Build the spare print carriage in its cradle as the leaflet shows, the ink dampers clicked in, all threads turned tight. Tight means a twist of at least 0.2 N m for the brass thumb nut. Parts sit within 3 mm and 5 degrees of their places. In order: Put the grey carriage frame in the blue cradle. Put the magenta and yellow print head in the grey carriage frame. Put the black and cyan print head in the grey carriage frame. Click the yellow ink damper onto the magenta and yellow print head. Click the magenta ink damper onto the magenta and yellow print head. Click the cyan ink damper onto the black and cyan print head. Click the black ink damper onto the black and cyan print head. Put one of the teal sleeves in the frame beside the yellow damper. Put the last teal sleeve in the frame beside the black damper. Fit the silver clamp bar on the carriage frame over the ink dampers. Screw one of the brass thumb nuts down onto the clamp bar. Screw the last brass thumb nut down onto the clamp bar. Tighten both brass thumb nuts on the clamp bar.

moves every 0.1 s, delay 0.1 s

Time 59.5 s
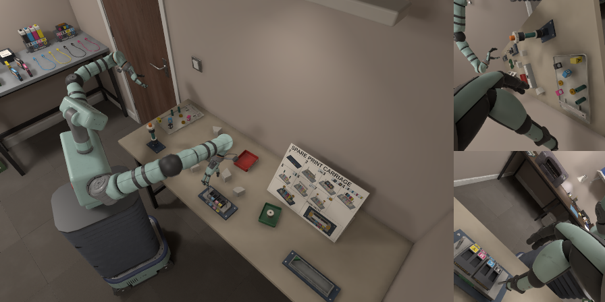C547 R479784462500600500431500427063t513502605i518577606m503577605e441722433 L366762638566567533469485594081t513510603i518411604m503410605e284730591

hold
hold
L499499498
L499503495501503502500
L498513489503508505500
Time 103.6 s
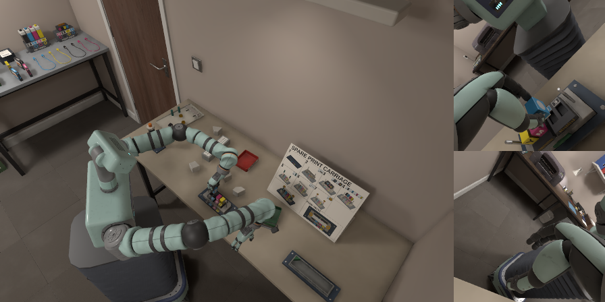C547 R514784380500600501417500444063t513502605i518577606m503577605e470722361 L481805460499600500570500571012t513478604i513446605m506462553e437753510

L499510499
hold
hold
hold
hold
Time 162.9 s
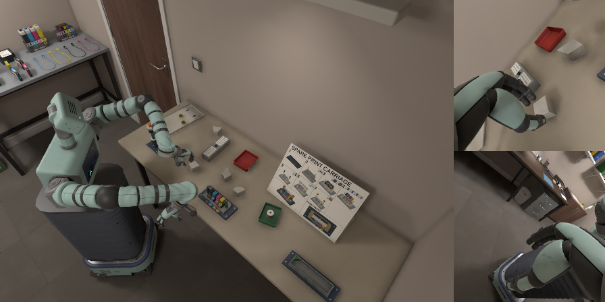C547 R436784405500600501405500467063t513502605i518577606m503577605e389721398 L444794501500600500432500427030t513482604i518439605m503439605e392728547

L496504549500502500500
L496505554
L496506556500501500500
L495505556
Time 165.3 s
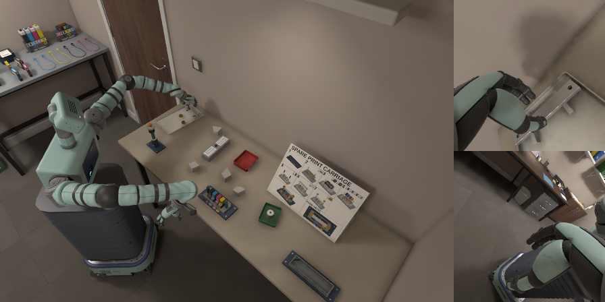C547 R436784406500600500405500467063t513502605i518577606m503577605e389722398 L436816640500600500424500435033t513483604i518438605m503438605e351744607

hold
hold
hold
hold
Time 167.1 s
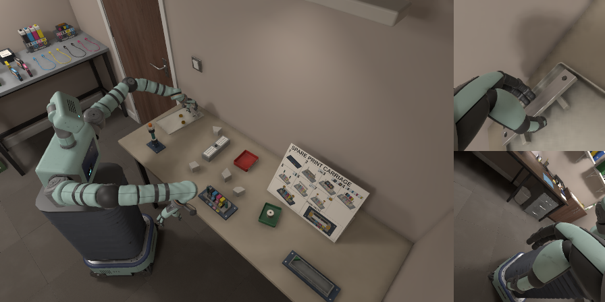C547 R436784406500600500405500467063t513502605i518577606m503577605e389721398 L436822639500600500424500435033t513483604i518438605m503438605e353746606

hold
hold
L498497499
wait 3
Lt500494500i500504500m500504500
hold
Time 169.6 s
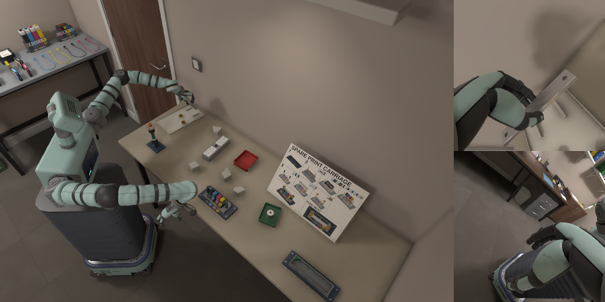C547 R436784406500600500405500468063t513502605i518577606m503577605e389722398 L434795622500600501425501433017t513475604i518445605m503445605e343733608

L497496442500499500500
L496498441500499500500
L496498441e517493491
L496498441499499501500e523494488
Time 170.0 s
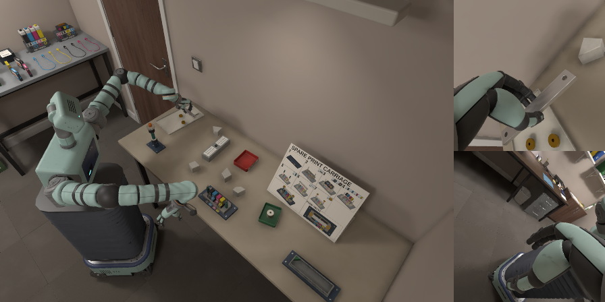C547 R436784406500600500405500467063t513502605i518577606m503577605e389722398 L433794598500600501427501432017t513475604i518445605m503445605e348730605

L496498442e525496487
L496498442500499500500
L496498442500499500500
L496499442499498500500
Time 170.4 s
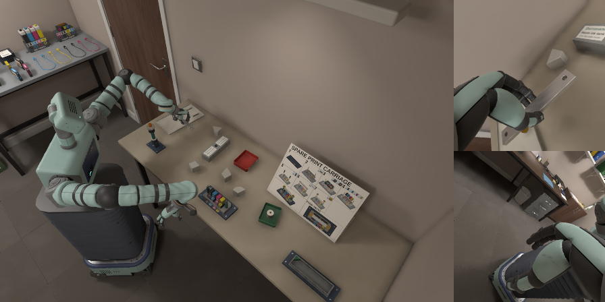C547 R436784406500600500405500467063t513502605i518577606m503577605e389722398 L432794572500600501428501431017t513475604i518445605m503445605e359728599

L496498442
L496498443500499501500
L496498443
L496498443499499500500
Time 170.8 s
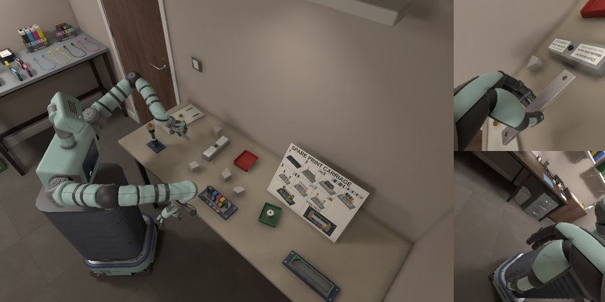C547 R436784406500600500405500467063t513502605i518577606m503577605e389722398 L430794547500600501430500429017t513475604i518445605m503445605e374726585

L496499444499499500500
L496500446500499500500
L496501448500499500500
L496503457
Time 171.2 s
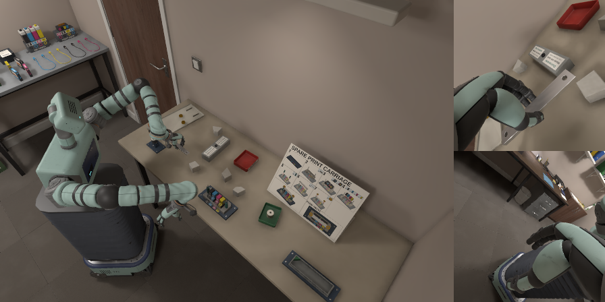C547 R436784406500600501405500467063t513502605i518577606m503577605e389722398 L429795522500600501431500428017t513475604i518445605m503445605e385726567

L497506470
L498506483499499500500
hold
hold
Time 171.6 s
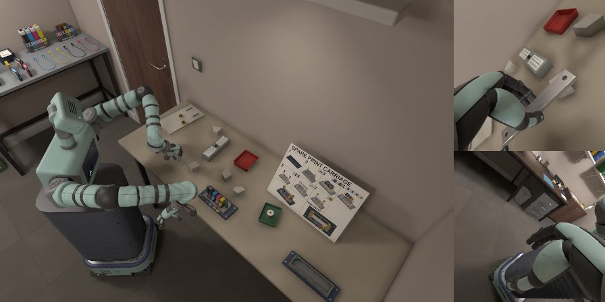C547 R436784405500600501405500467063t513502605i518577606m503577605e389722398 L428798510499600500432500427017t513475604i518445605m503445605e389727559

hold
hold
hold
hold
L499499501
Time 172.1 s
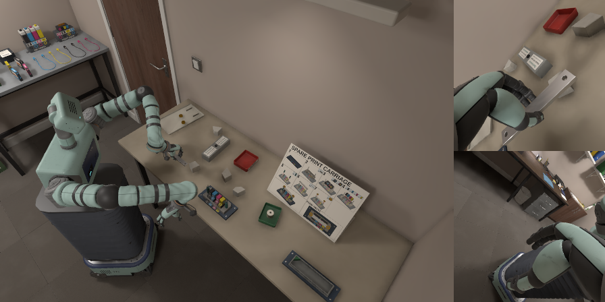C547 R436784406500600501405500467063t513502605i518577606m503577605e389722398 L428797510499600500432500427017t513475604i518445605m503445605e389727559

L499499502
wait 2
L499499500
hold
B504496500
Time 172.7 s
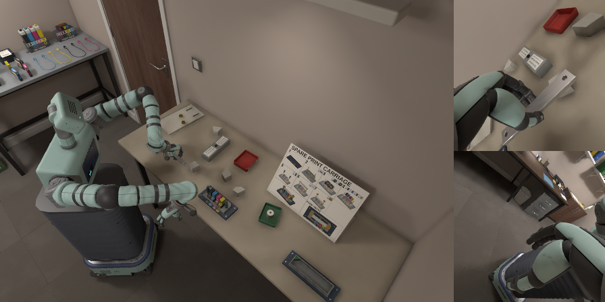C547 R436784406500600501405500467063t513502605i518577606m503577605e389722398 L428798510499600500432500427017t513475604i518445605m503445605e389728559

B512488500
B520480500
B527473500
B534467500
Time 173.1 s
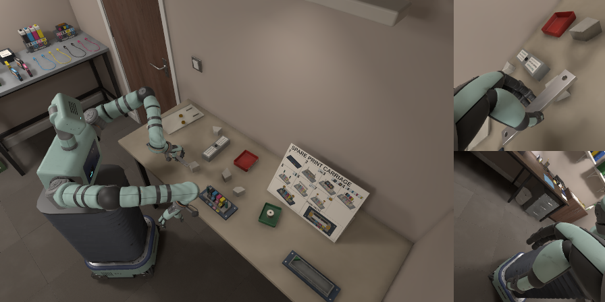C547 R442783401500600500405500467063t513502605i518577606m503577605e398722391 L434798505500600500432499427017t513475604i518445605m503445605e398728551

B540461500
B543458500
B544456500
B545455500
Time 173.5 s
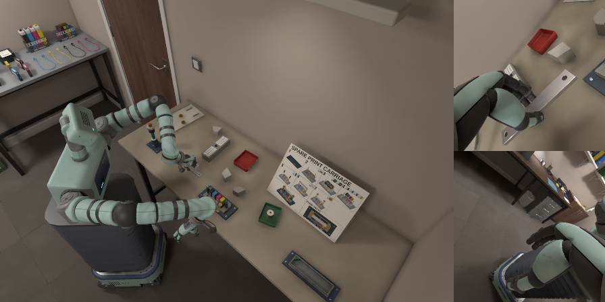C547 R461784383500600501405500467063t513502605i518577606m503577605e417722373 L454798487499600500432499427017t513475604i518445605m503445605e417728534

B544457500
B541460500
B537463500
B532468500
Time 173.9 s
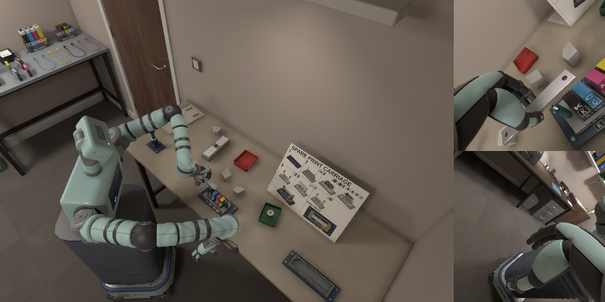C547 R481784364500600501405500467063t513502605i518577606m503577605e436721355 L473798468499600500432500427017t513475604i518445605m503445605e435727516

B525475500
B517483500
B509491500
hold
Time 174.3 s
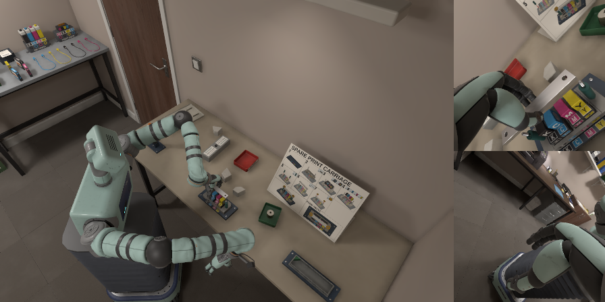C547 R491784354500600501405500467063t513502605i518577606m503577605e444721346 L484798459499600500432500427017t513475604i518445605m503445605e444727508

hold
hold
hold
hold
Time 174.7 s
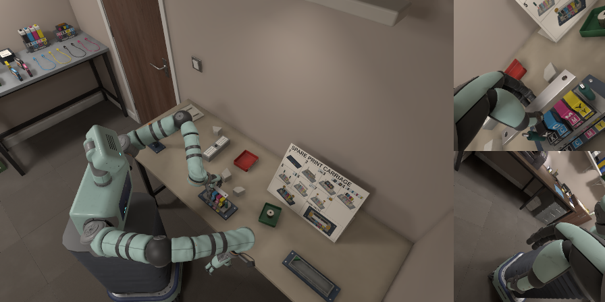C547 R490783355500600500405500467063t513502605i518577606m503577605e444722347 L483798460500600500432500427017t513475604i518445605m503445605e444727508

hold
hold
hold
hold
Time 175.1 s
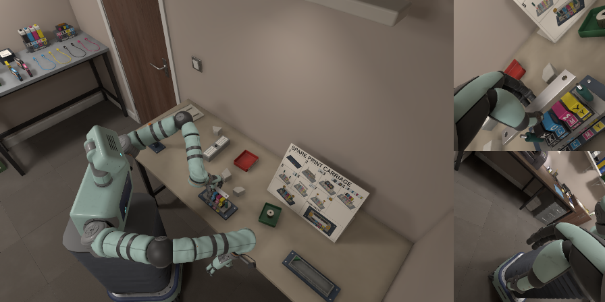C547 R491784354500600501405500467063t513502605i518577606m503577605e444722347 L483798459499600500432500427017t513475604i518445605m503445605e444727508

hold
L500504496
L501509492
L501506495
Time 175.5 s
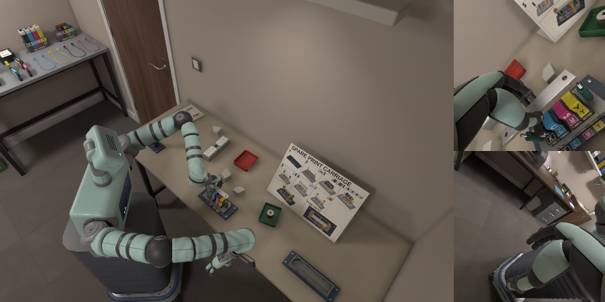C547 R491784355500600501405500467063t513502605i518577606m503577605e444722347 L483799458499600500432500427017t513475604i518445605m503445605e445729506

L499501499
L498498501499501499500
L498498501
L499499501500500500500
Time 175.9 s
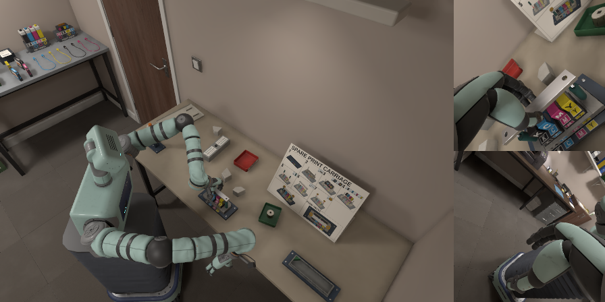C547 R491784354500600501405500467063t513502605i518577606m503577605e444722347 L484801457500600499431500427017t513475604i518445605m503445605e445729506

L499499500
hold
L499500500501500499500
L499502499
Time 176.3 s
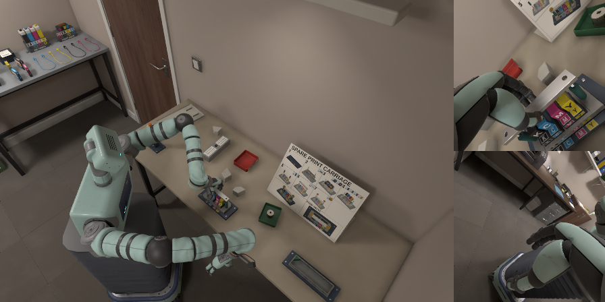C547 R491784354500600501405500467063t513502605i518577606m503577605e444722347 L484801457500600500431500427017t513475604i518445605m503445605e445730506

L499503500
L499503500
L499503500t500486496i499511496
L499503501
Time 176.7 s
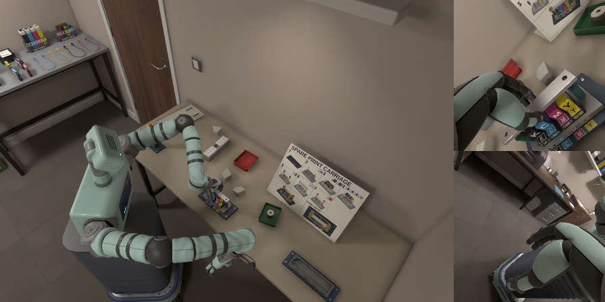C547 R491784354500600501405500467063t513502605i518577606m503577605e444722347 L484803457500600501431501427017t513475604i518445605m503445605e446731505

L499504501
L499504500
L499503500
L499503501
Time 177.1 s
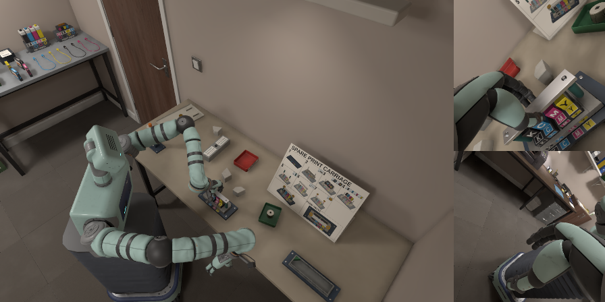C547 R491784354500600501405500467063t513502605i518577606m503577605e444722347 L484805457500600501431501427017t512475604i517446605m503445605e446732505

L498503501
L498503500
L499502500
L499498500
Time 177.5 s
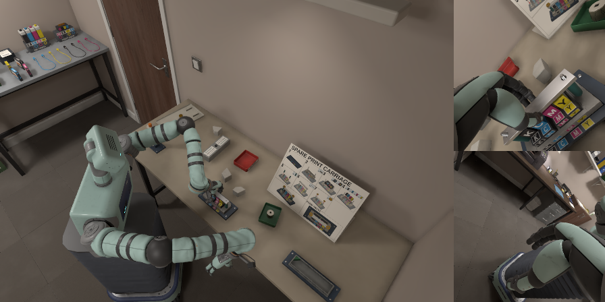C547 R491784354500600501405500467063t513502605i518577606m503577605e444722347 L484807457501600500432501427017t512475604i517446605m503445605e446733504

hold
hold
L499499501t502485495i500510497
hold
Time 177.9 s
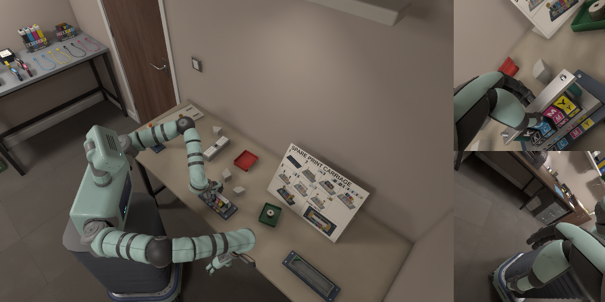C547 R491784354500600501405500467063t513502605i518577606m503577605e444722347 L484807457501600500431501427017t512475604i518446605m503445605e446733504

hold
hold
L499500500501500501500
L500502500502500503500
L500503501501500503500
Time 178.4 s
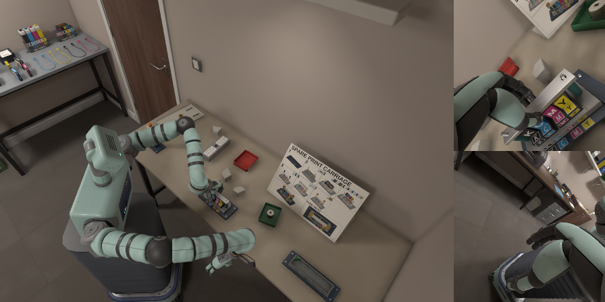C547 R491784354500600501405500467063t513502605i518577606m503577605e444722347 L484807457499600502431501427017t512475604i518446605m503445605e447733503

hold
hold
L499498501
hold
hold
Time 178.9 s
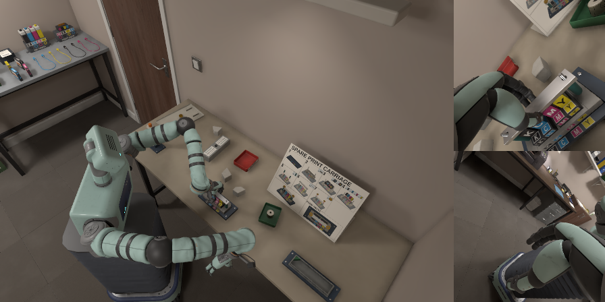C547 R491784354500600501405500467063t513502605i518577606m503577605e444722347 L484807457497600502431500427017t512475604i518446605m503445605e447733504

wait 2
L499499500t501492498i500505499m500503499
Lt500501500i500501500m500501500
Li500499500m500499500
Lt500501500i500498500m500498500
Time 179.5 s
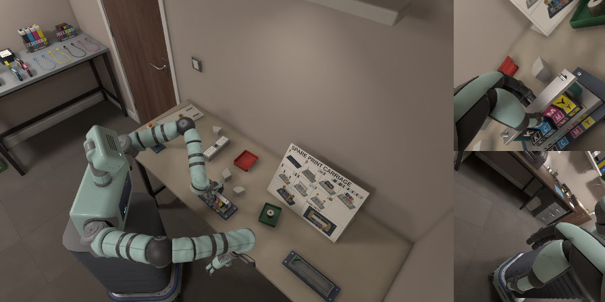C547 R491784354500600501405500467063t513502605i518577606m503577605e444722347 L484807457497600502431500427020t512477604i518445605m503445605e447733503

Lt500501500i500498500m500497500
Lt500502500i500497500m500497500
Lt500505500i500495500m500496500
Li500496500
